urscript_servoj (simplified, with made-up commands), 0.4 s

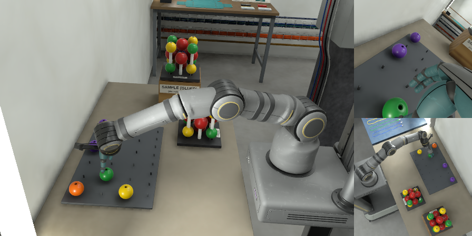R joints -18 65 -9 49 -32 70 119, 639 24 74, 17 0 -98, 1 -100 0, 53, tips 13 7 105, 18 72 105, 3 72 105. Torso joints 571. Base. Camera 396 811 747, 3 -85 -53, -100 -6 4
servoj([-0.3081, 1.1366, -0.1573, 0.8588, -0.5628, 1.2130, 2.0806])
rq_move(88)
set_thumb([0.013, 0.007, 0.105])
set_index([0.018, 0.072, 0.105])
set_middle([0.003, 0.072, 0.105])
set_torso([0.571])
set_base([0.000, 0.000, 0.0000])

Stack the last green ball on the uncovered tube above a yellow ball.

servoj([-0.3091, 1.2258, -0.1633, 0.8242, -0.5616, 1.1725, 2.1149])
rq_move(101)
set_thumb([0.013, 0.009, 0.105])
set_index([0.018, 0.070, 0.105])
set_middle([0.003, 0.071, 0.105])
set_base([0.000, 0.000, -0.0001])
